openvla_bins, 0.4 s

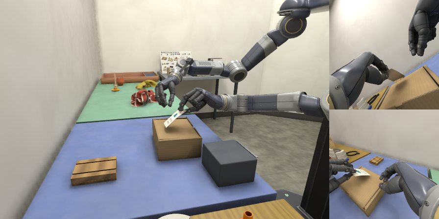R 11 -25 823, 10 93 -36, -89 -7 -45, 7, tips 15 36 125, 24 58 126, 6 58 126, -10 40 66, -21 39 59. L 64 -2 712, -82 55 -12, 49 80 33, 0, tips 15 -38 124, 23 -50 125, 6 -52 125, -10 -41 61, -21 -40 55. Base. Camera 374, -1 -95 -32

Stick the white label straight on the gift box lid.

128 128 128 128 128 128 17 128 128 128 128 128 128 128 128 128 128 128 128 128 128 128 121 126 132 127 128 130 0 128 128 128 128 128 128 128 128 128 128 128 128 128 128 128 128 128 128
